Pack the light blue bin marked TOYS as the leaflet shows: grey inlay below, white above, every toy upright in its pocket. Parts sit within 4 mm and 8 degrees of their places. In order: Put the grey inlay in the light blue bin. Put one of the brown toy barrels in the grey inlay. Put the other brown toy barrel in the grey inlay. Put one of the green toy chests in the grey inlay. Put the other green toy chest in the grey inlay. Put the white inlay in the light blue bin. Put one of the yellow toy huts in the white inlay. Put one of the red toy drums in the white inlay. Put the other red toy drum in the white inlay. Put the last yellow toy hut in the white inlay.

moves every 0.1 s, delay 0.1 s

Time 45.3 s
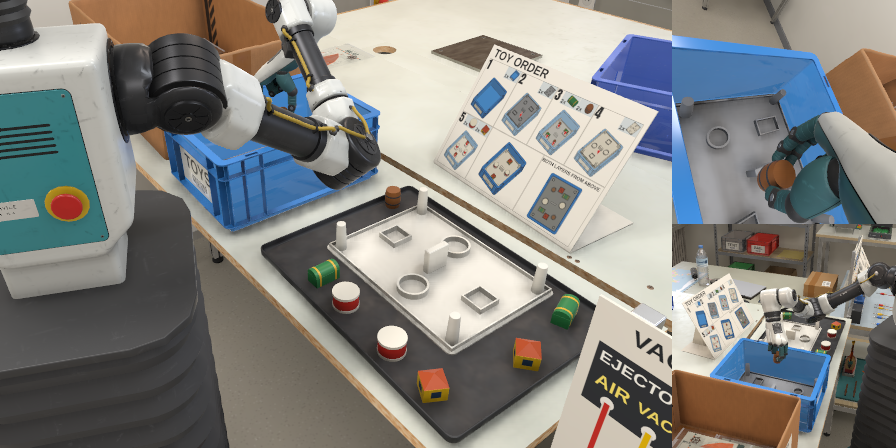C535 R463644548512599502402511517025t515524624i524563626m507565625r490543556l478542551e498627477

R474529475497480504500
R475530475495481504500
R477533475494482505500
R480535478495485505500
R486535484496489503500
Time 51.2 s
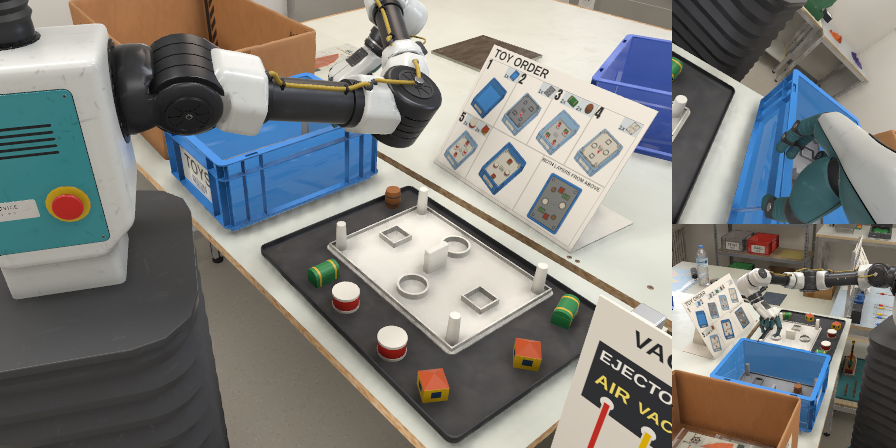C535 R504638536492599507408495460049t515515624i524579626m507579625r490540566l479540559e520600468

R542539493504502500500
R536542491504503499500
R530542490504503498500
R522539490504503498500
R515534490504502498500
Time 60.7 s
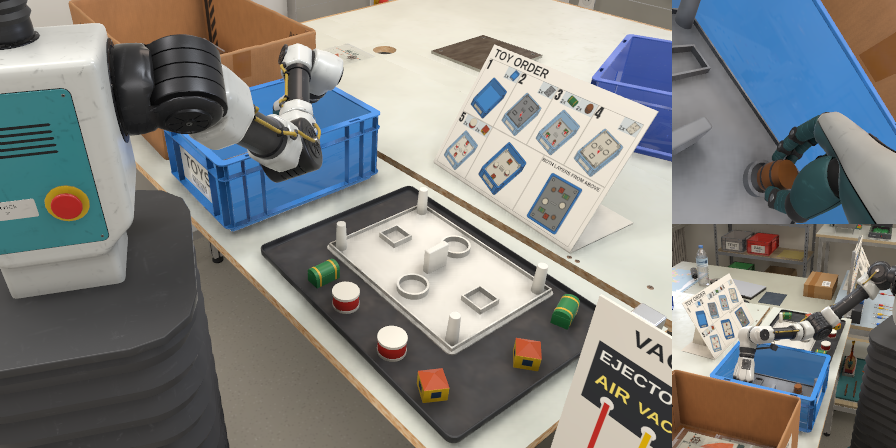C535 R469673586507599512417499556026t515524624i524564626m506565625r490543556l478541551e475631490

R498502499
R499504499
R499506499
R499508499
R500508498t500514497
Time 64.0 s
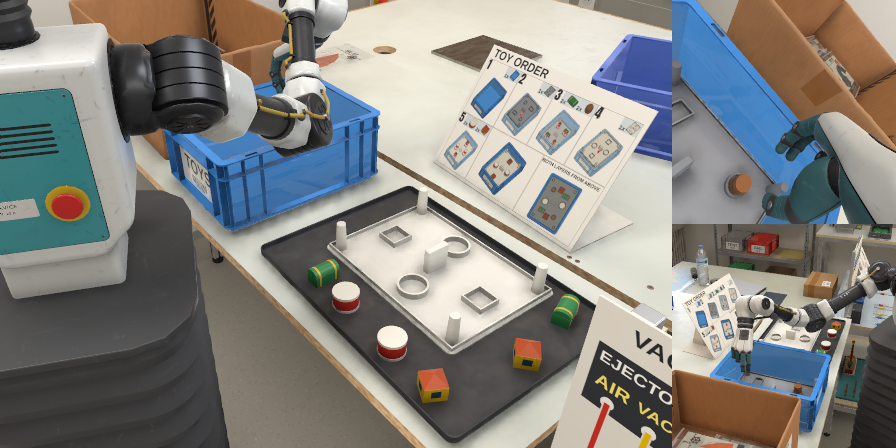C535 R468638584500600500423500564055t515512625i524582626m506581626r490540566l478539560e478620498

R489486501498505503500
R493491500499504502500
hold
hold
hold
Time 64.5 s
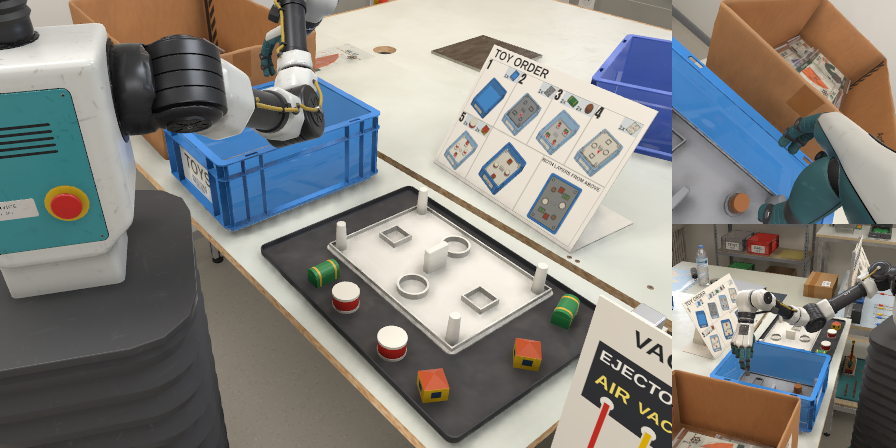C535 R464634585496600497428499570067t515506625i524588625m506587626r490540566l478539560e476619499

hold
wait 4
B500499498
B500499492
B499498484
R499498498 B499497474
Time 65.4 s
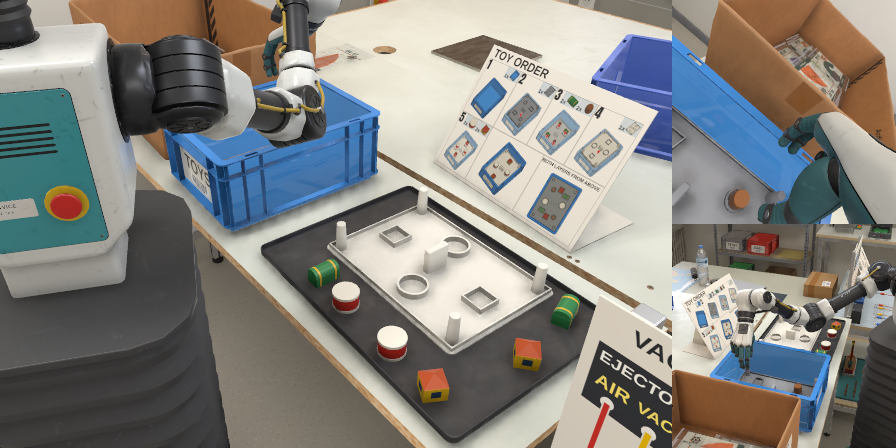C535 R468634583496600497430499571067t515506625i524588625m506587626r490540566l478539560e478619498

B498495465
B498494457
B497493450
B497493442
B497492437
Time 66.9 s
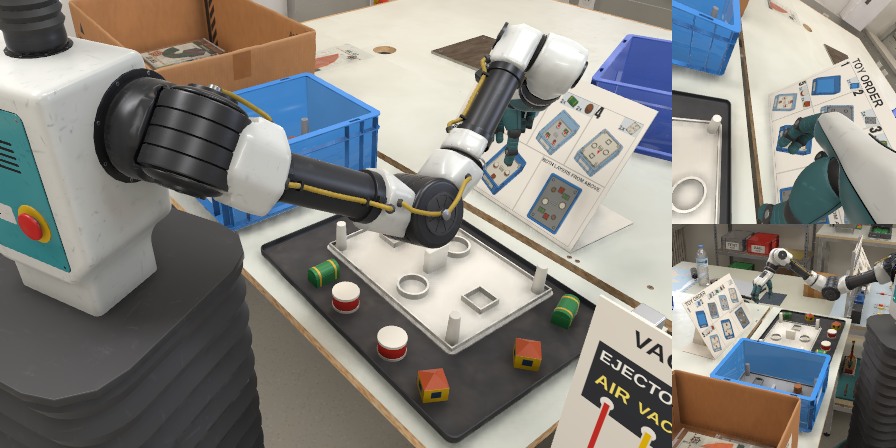C535 R577634489495600501498499600067t515505625i524588625m506587626r490540566l478539560e525619420

B496491428
B497492434
B497492438
B497493446
B498494453
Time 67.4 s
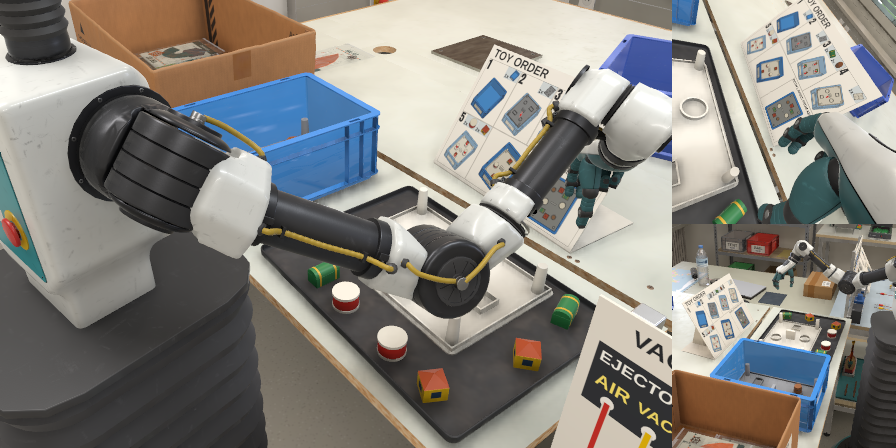C535 R593634445496600502522499598067t515505625i524588625m506587626r490540566l478539560e526619390

B499495461
B499496470
B499497478
B499498487
hold
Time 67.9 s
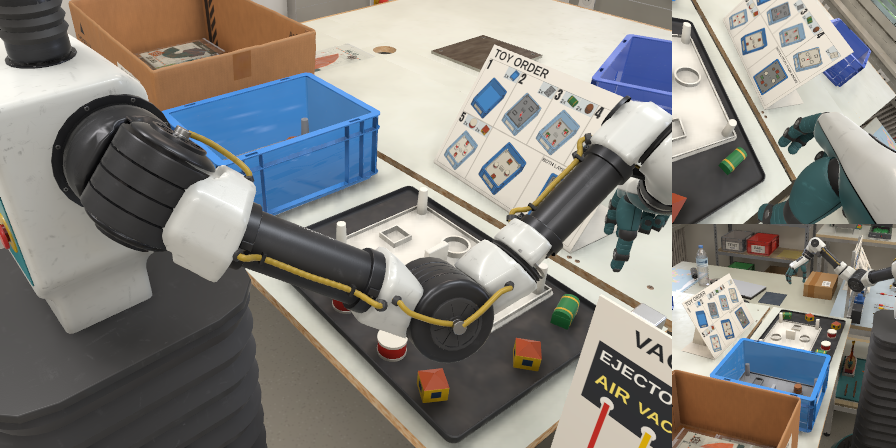C535 R597634425496600502532499595067t515505625i524588625m506587626r490540566l478539560e525619378

hold
hold
hold
hold
hold
R498502503501501500500
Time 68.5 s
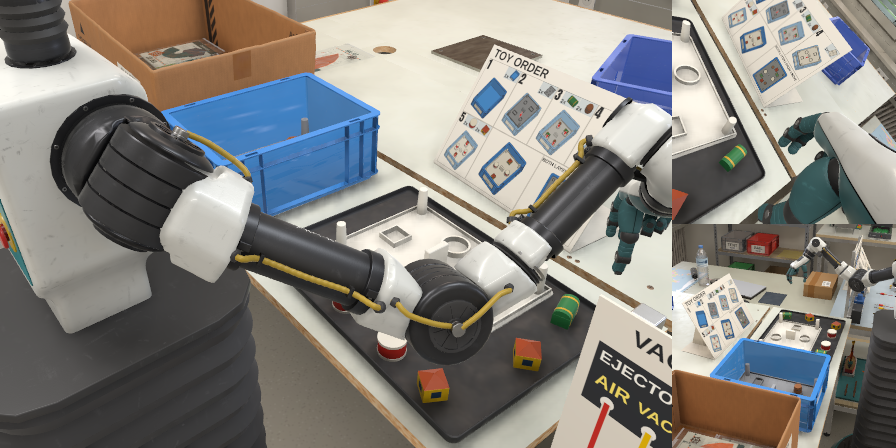C535 R597634425496600502532499595067t515505625i524588625m506587626r490540566l478539560e525619378

R499507508502503499500
R499514515504505499500
R499520519505507500500
R498528524505509502500
R496534526505511504500
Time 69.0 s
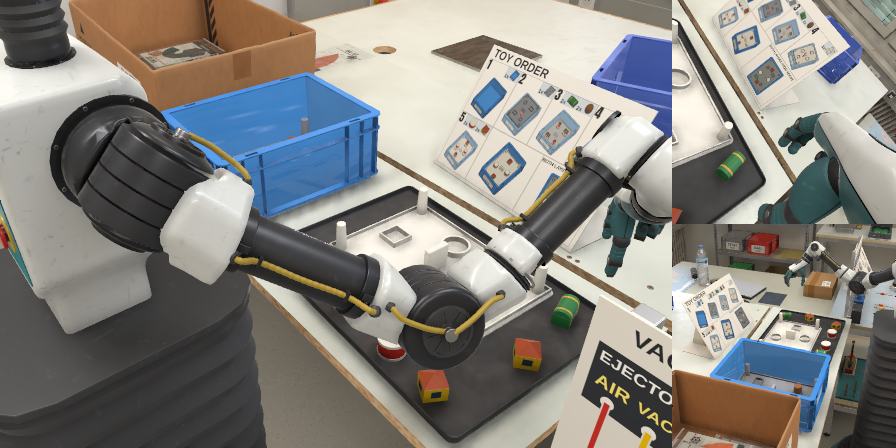C535 R597640431497600508539494592067t515505625i524588625m506587626r490540566l478539560e522624380

R494536526504511508500
R493535522503511511500
R492535517501509512500
R493535512500507510500
R495533507500504507500
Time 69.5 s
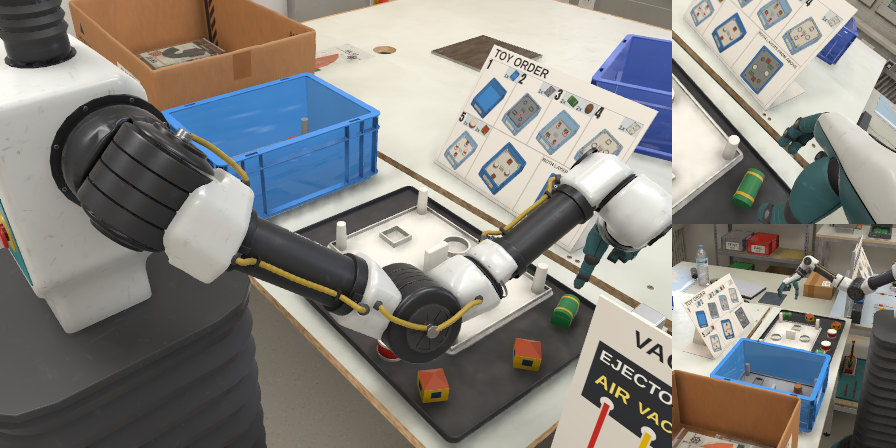C535 R595658442483597514555497584067t515505625i524588625m506587626r490540566l478539560e518627388

R496528504
R498520501
R498513500
R498506500
hold
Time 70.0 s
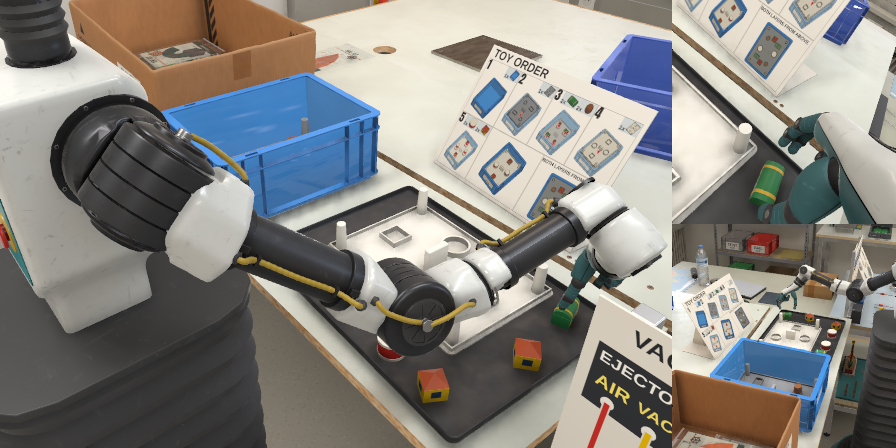C535 R594670443479597515557500582067t515505625i524588625m506587626r490540566l478539560e517628389

hold
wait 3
R499497499
hold
hold
hold
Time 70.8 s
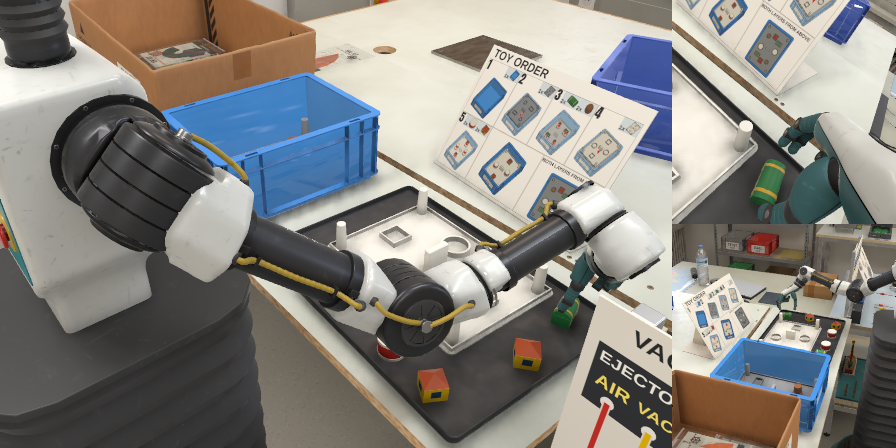C535 R594670443479597515557500582067t515505625i524588625m506587626r490540566l478539560e517628389

R498503501499500500500
R498509501
R498514501
R498516500
R498514500500500500500
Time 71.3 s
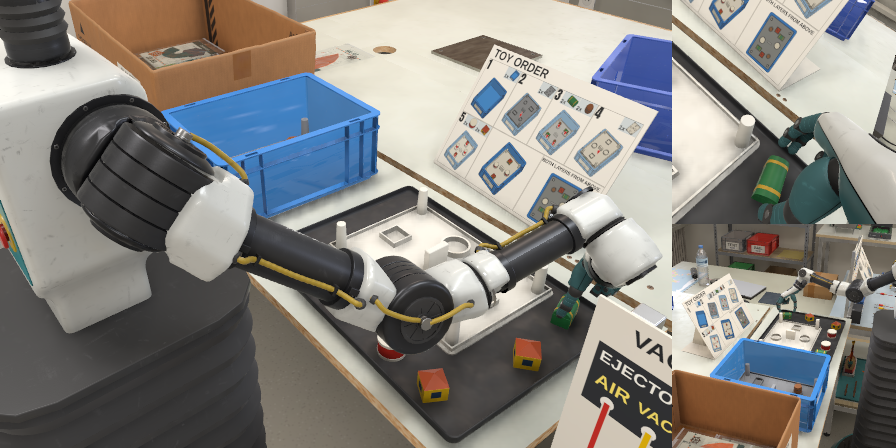C535 R594675443479597514557500582067t515505625i524588625m506587626r490540566l478539560e517628390

R498510500
R499504500
hold
R498498500
Rt500504500i500495500m500495500
hold
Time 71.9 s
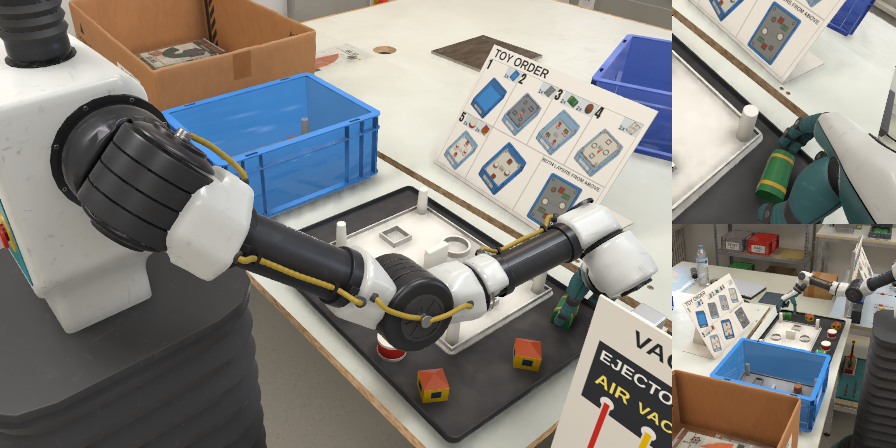C535 R594679444479597514557500582067t515505625i524588625m506587626r490540566l478539560e517628391

Rt500504500i500495500m500495500
Rt500504500i500495500m500495500
Rt500504500i500495500m500494500
Rt500504500i500495500m500494500
Rt500504500i500495500m500494500
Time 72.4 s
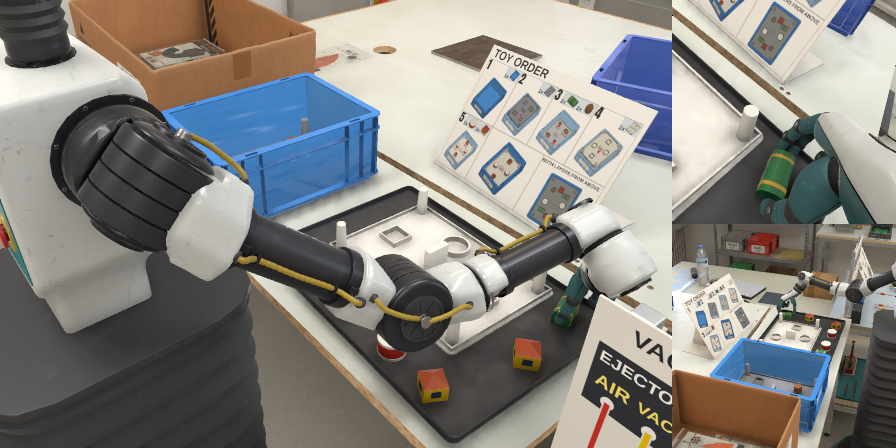C535 R594679443479597514557500582052t515512625i524579625m506579626r490540566l478539560e517628391

Rt500499500i500495500m500498500
Ri500495500m500500499
Rt500505500i500499500m500497499
Rt501512499i500498500m500495499r500500498l501500498
Rt501517498i499497499m500493498r500500497
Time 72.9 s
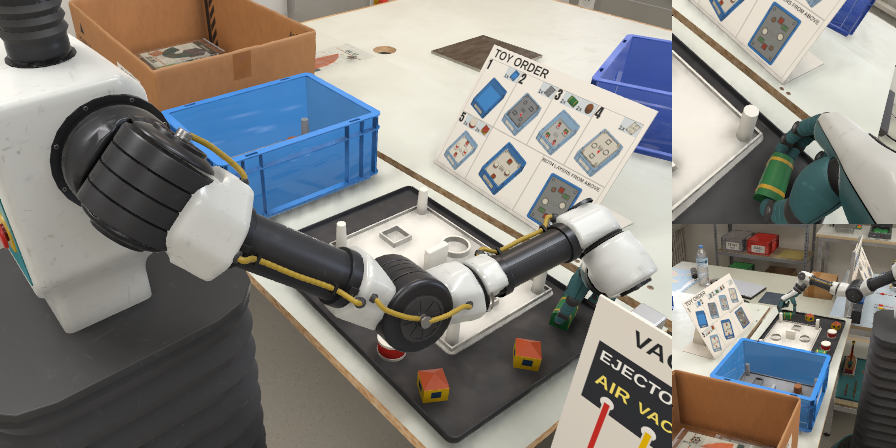C535 R594679443479597514557500582049t515512625i524576626m506576625r490540565l479539559e517628391

Rt501514498i499495499l501501497
R499493500t501514498i499493499m500491498r500500497l501500497
R499486500r500500497
R498475500l500500498
R497467500500499500500t500514498r500500497l500500498
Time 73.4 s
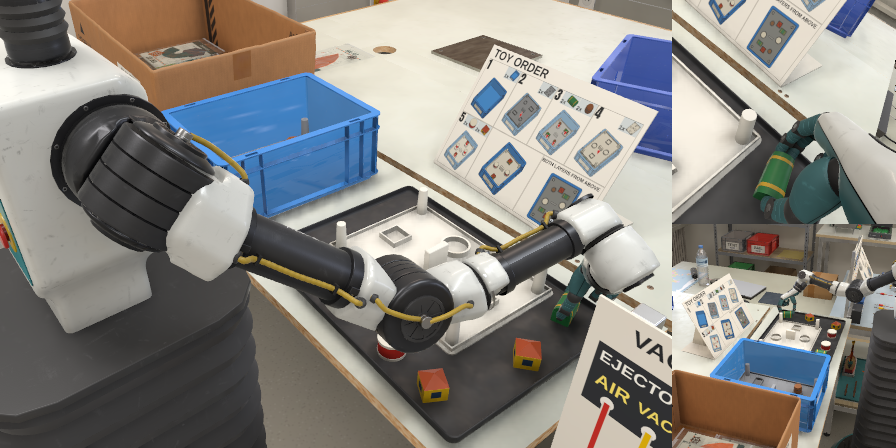C535 R594674444479597514557500582047t515513624i523576625m507575625r490540561l479539555e517628390

R494457502500495501500
R489449505499491502500r500501497l500501498
R483446510499487502500
R477448516499484502500
R473451522500482502500r500501498l500501498
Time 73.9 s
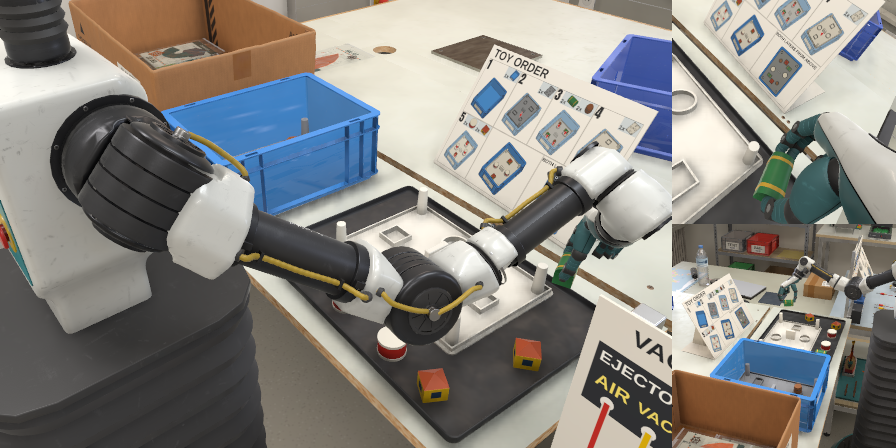C535 R589652447475596510543502590047t515513624i523575625m507575625r490541558l479540553e520623392

R470453526500481501500
R470458526500481500500
R471464526500481499500r499502499
R475470523500484499500
R478476519500487499500
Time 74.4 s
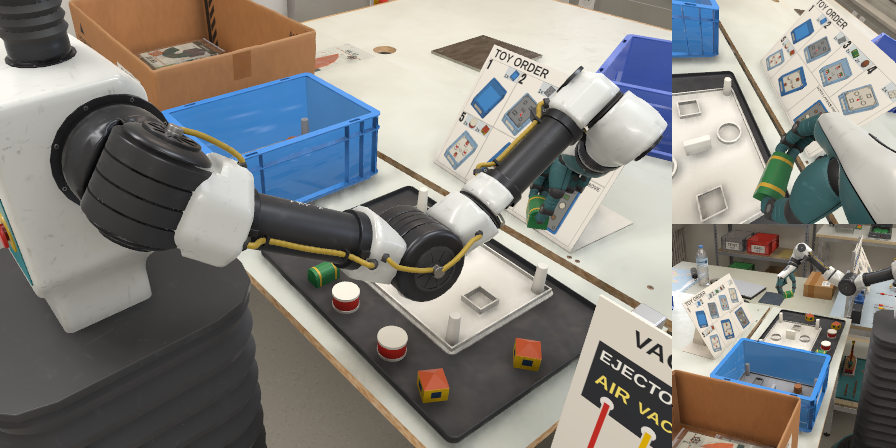C535 R576634459474596502514502599047t515513624i523575625m507575625r490543556l478541551e520616404

R483482514501490499500
R487487510501493500500
R492492505501496500500
R496496502
hold
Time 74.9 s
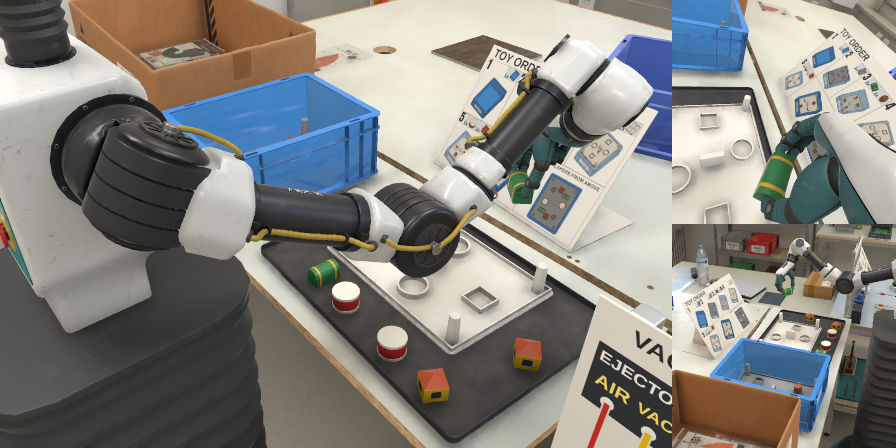C535 R571629463474597500503501600047t515513624i523575625m507575625r490543556l478541551e520613408

hold
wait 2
B499504502
B497511505
B496519508
B494527512
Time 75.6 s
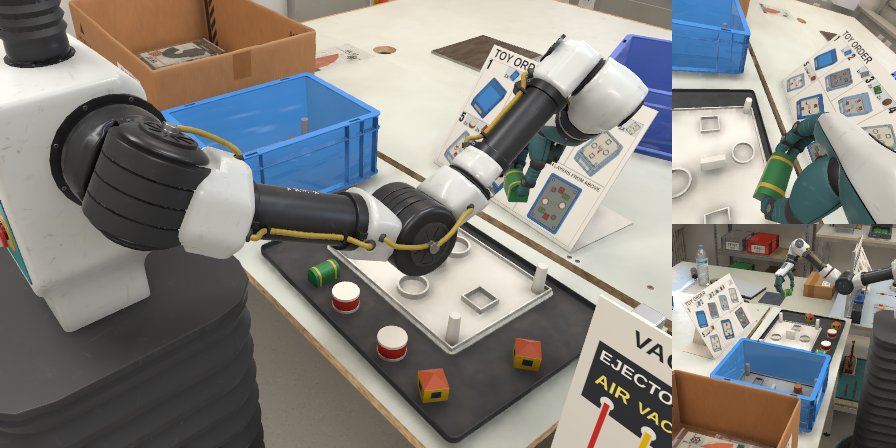C535 R568629467474597500502501600047t515513624i523575625m507575625r490543556l478541551e516614412

B492535515
B490541518
B489547521
B488551523
B487555525
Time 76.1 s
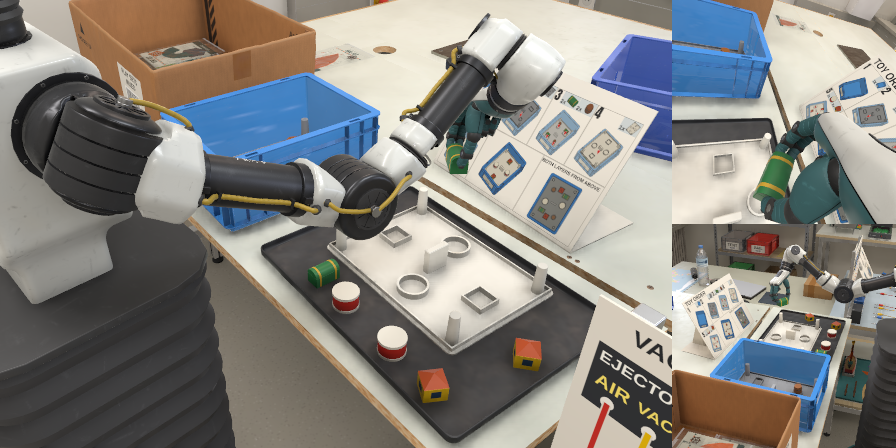C535 R543629492474597498495501600047t515513624i523575625m507575625r490543556l478541551e496614433

B486558526
B485560527
B485560527
B485560528
B485559527
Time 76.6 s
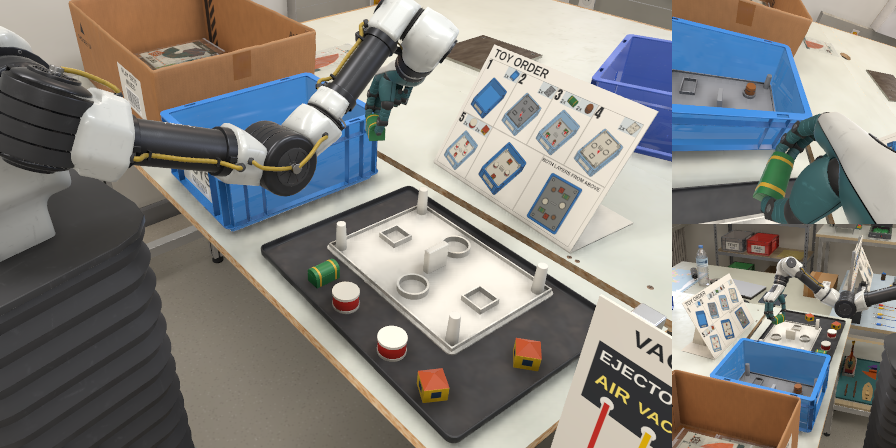C535 R508629523475597495485501599047t515513624i523575625m507575625r490543556l478541551e467613458

B486557525
B487553523
B489547521
B490542519
B492536517
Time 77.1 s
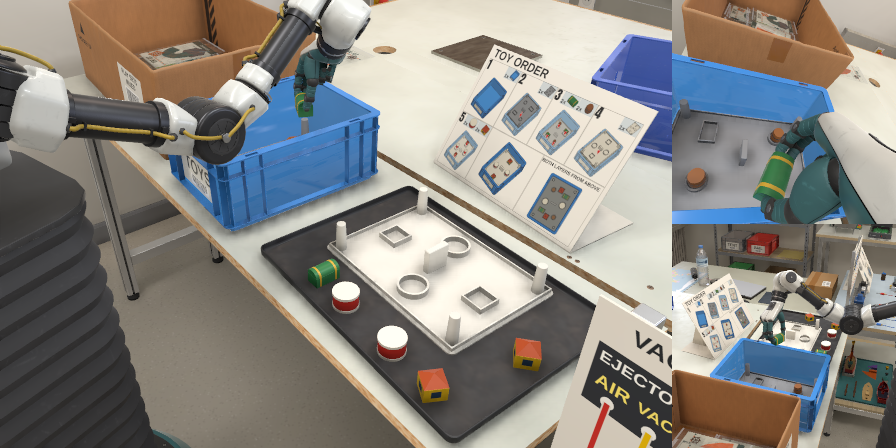C535 R475629546475597493477501597047t515513624i523575625m507575625r490543556l478541551e440613478

B493528513
B495521509
B497513506
B499506503
hold
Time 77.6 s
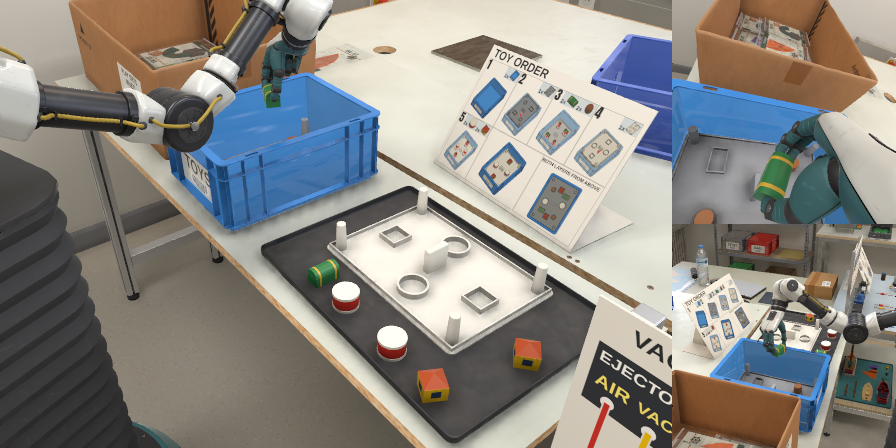C535 R462629554476597492474501596047t515513624i523575625m507575625r490543556l478541551e430613485

hold
hold
hold
hold
hold
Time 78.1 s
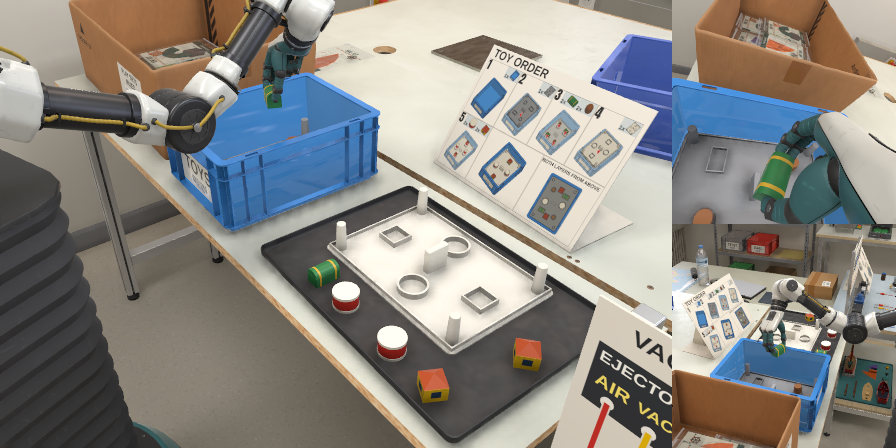C535 R462629553475597492474501596047t515513624i523575625m507575625r490543556l478541551e429613485

hold
hold
R495502501501498499500
R490506503502497499500
R483513506504494498500
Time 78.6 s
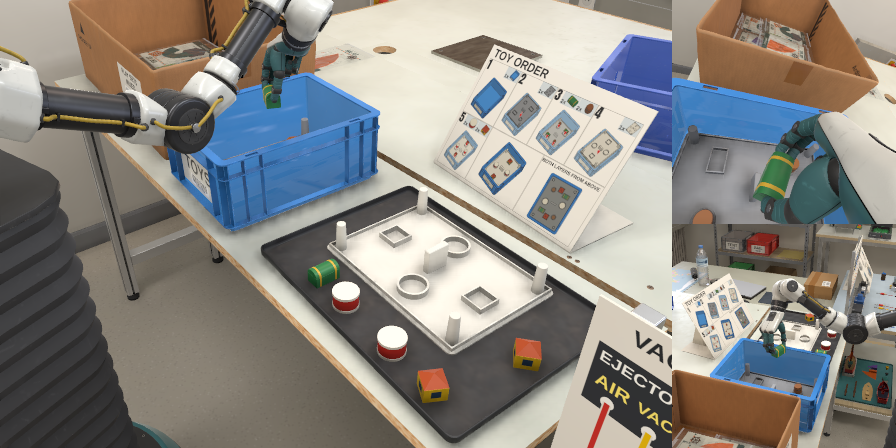C535 R461630554476597493472500596047t515513624i523575625m507575625r490543556l478541551e428615485

R478518508505492497500
R472526509506489497500
R467531509505488498500
R465535507503487500500
R465535506500487502500
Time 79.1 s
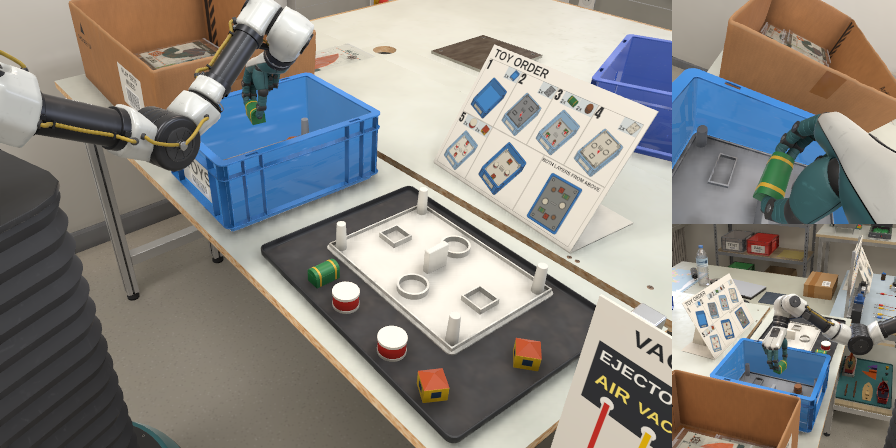C535 R448644559480598496455494589047t515513624i523575625m507575625r490543556l478541551e420624486

R466537504497488503500
R468538503495490503500
R471539502494492502500
R477536501495494501500
R484532500497496500500
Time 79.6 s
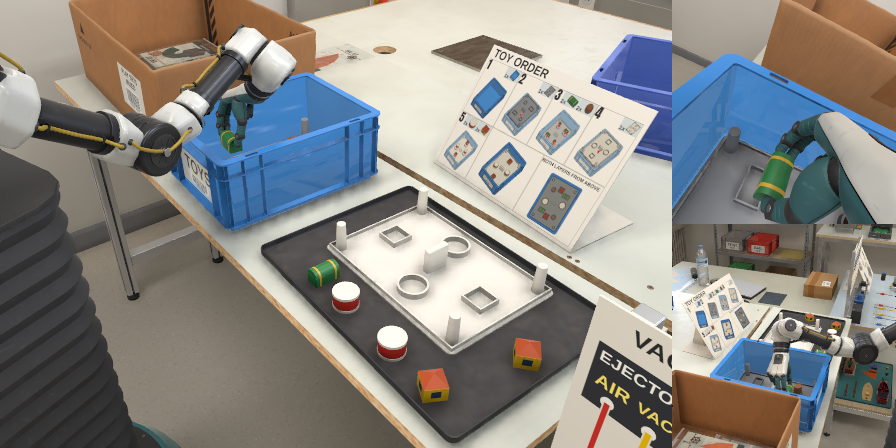C535 R434663560477596486442498581047t515513624i523575625m507575625r490543556l478541551e411627489

R490527499
R495520499
R498514499
R499507500
hold
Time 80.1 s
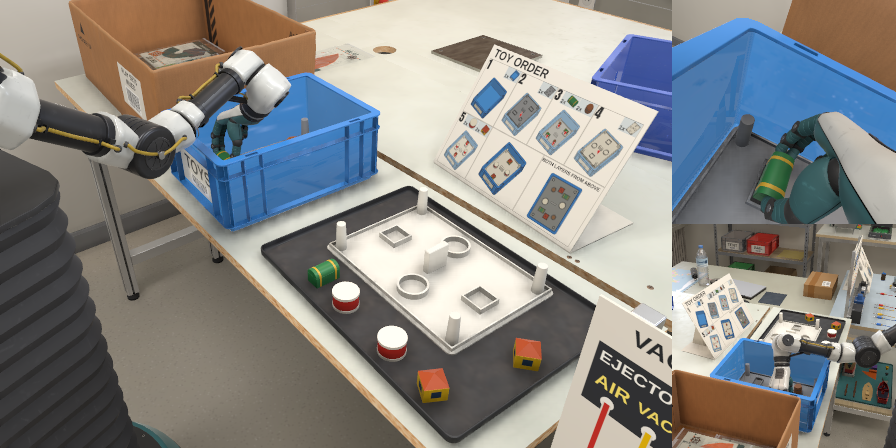C535 R432673560478596485440499580047t515513624i523575625m507575625r490543556l478541551e410628489

hold
hold
R498499500500499500500
R498501500
R498505500500499500500
R499508500
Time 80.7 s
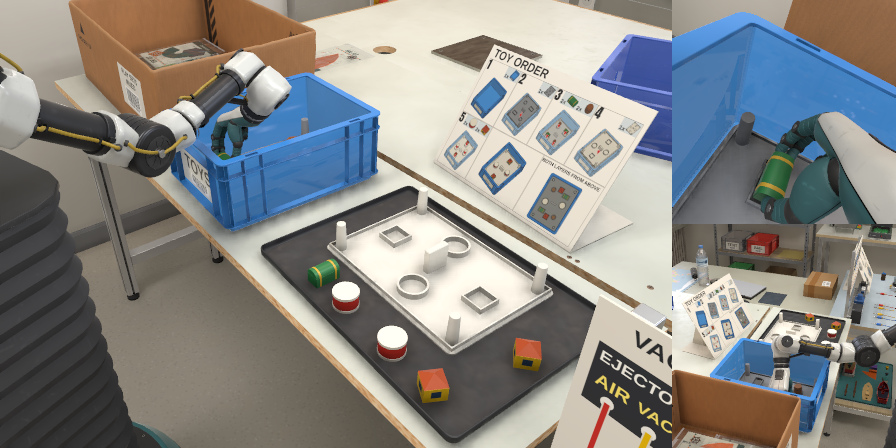C535 R432674561478596484440499580047t515513624i523575625m507575625r490543556l478541551e410627490

R499509499
R499508499
R498505499
hold
hold
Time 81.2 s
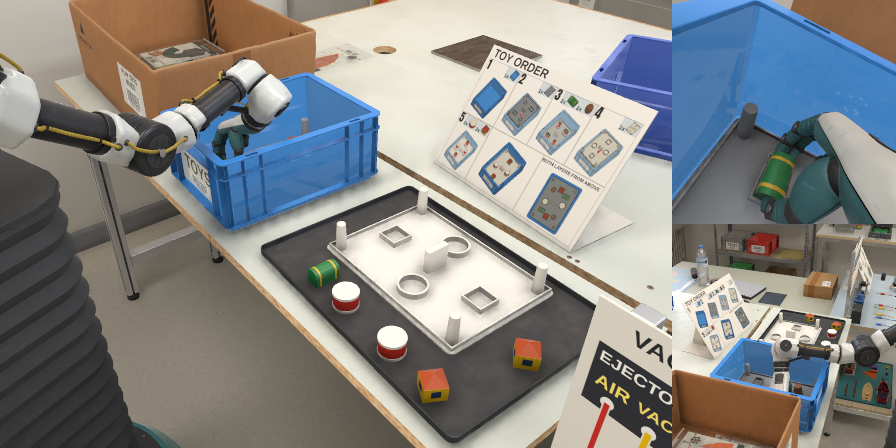C535 R432678560478596484439499580047t515513624i523575625m507575625r490543556l478541551e410627490

hold
hold
R499499500
R499500500
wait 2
Rt499511499i500496499m499493498
Rt500504500i500499500m500498500
Rt500499500i500501500m500501500
Rt500497500i500503500m500503500
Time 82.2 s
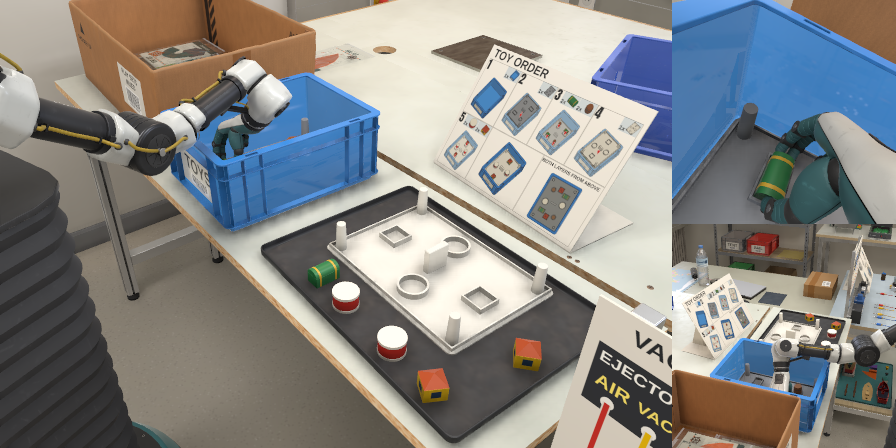C535 R432678561478596484439499580048t515512624i524576625m506575625r490543556l478541551e410627490

Rt500495500i500505500m500505500
Rt500493500i500510500m500511500r500498504l500500503
Rt500496500i500508500m500509500r500499504l500499503
Rt499500500i500505500m500505500r500498507l501498506
R498497499t500502500i500501500r500500504l500499504
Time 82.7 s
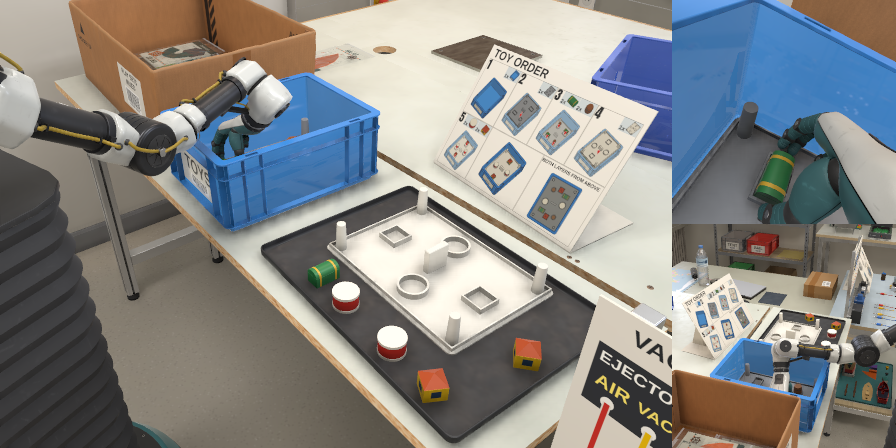C535 R432678561478596484439499580065t515506624i524586625m506586625r490541560l478540554e410627490

R498492500r500500504l500500503
R499484500r500500502l500500502
R501474499r500500502
R505466497501500500500
R515460492502501500500r500500502l501500501
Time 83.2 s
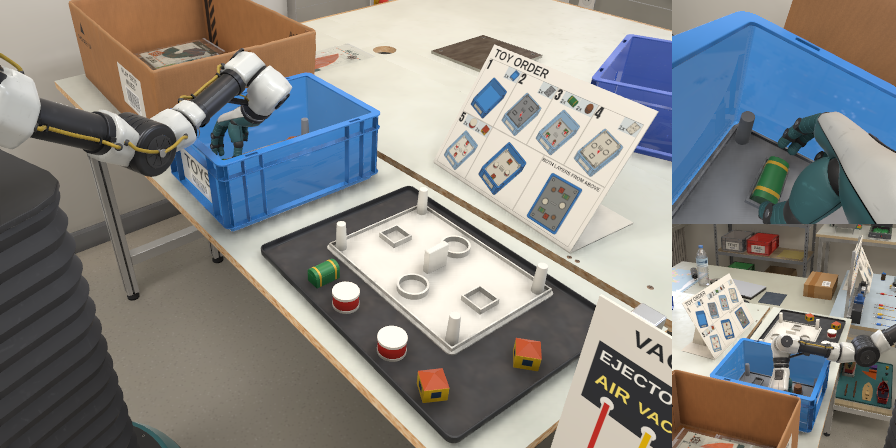C535 R433670560478596485440499580063t515507624i524586625m506586625r490541564l478539558e411627489

R524456487504501501500r500499501
R530455482505501501500r500499501
R531455478507502501500
R530458474507502500500
R529460470507502500500t500506500i500495500m500495500
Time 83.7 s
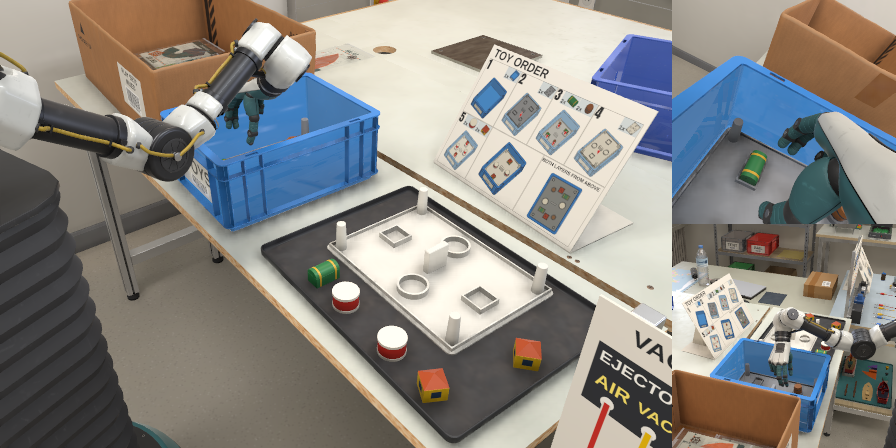C535 R445651553477597493442492581063t515507624i524586625m506586625r490540566l479540559e419626484

R528462467507501500500
R527465463507500499500i500495500m500495500
R526470459506499499500t500504500i500495500m500495500
R526476456505499499500t500504500i500495500m500496500
R526485453504498499500t500503500i500498500m500498500
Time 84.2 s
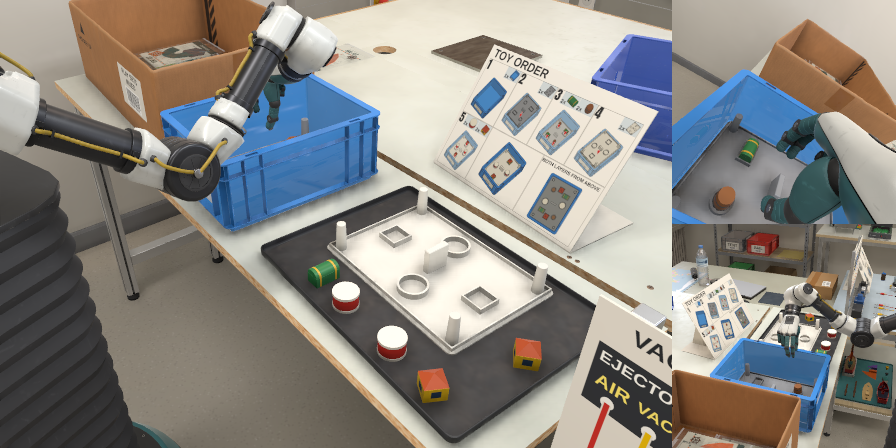C535 R461634533480598505442483579049t515515624i524578625m506578625r490540566l479540559e437625463

R526492452503497498500t500508499i500497499m500496499r500500498l500500499
R526500450502497498500t500501500i500499500m500498500r500500501l500500501
R525505450501497498500t500505500i500496500m500496500r500500499l500500499
R524510450501497498500t500497500i500501500m500501500r500500501l500500501
R522513450501498498500t500498500i500501500
